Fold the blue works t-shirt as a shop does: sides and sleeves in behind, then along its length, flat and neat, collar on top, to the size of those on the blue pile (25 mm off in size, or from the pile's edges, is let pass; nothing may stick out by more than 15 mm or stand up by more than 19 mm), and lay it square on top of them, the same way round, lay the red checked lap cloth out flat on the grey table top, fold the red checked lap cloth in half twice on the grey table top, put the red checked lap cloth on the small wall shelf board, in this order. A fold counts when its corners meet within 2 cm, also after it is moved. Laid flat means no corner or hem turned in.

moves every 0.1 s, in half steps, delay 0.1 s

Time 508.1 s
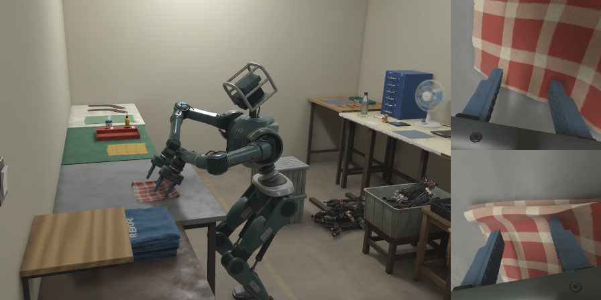C518 R406712772450585482580553528051e436634849 L422712726451585483581552528051e491653675

R507504505 L500504500500502500500
L500504500500502500500
hold
R500502500
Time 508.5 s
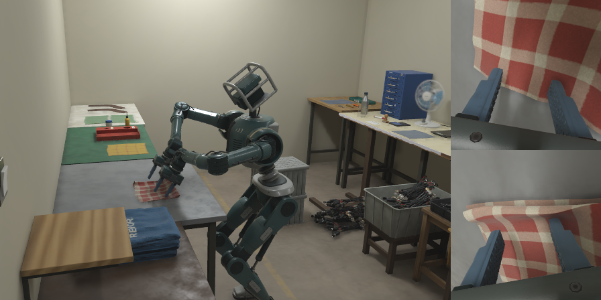C518 R407712773451585484581552527051e436634850 L422712726450585484581552526050e491653675

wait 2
B499500500
B498500500
B497500500
B496500500
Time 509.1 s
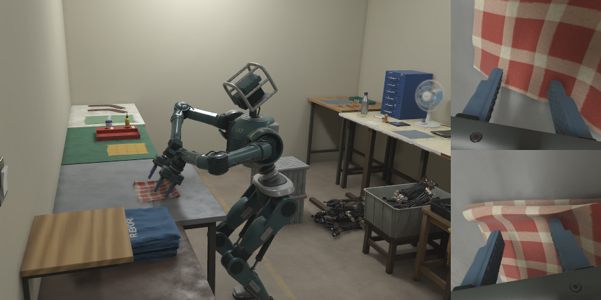C518 R408712773451585484581552527051e437634850 L423712727450585484581552526050e492653675

B494500500
B493500500
B493500500
B492500500
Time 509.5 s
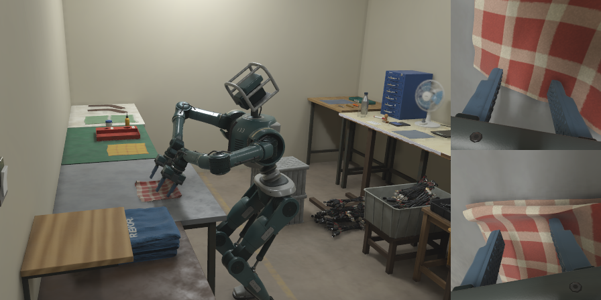C518 R410712774451585484581552527051e438634850 L425712727450585484581552526050e494653675

B491500500
B491500500
B491500500
B490500500
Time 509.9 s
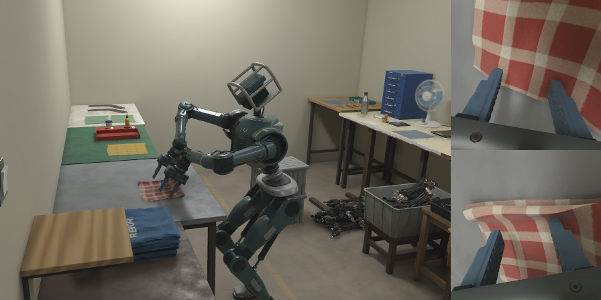C518 R413712775451585484581552527051e442634852 L428712728450585484581552526050e497653677

B489500500
B489500500
B490500500
B490500500
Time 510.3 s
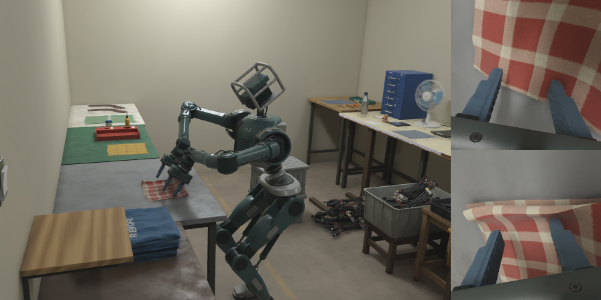C518 R418712776451585484581552527051e447634853 L433712730450585484581552526050e503653678

B490500500
B490500500
B491500500
B492500500
